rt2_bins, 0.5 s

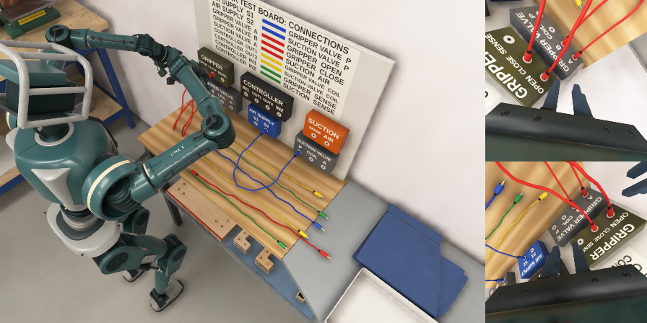R 572 -26 251, 59 9 -80, 38 84 38, 24. L 613 152 215, 62 -19 -76, -34 81 -48, 24. Base. Camera -84 -789 1105, 44 40 -81, 66 -75 -1

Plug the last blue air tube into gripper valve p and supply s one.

0 104 50 101 110 137 72 199 103 123 145 152 137 184 199 128 128 128
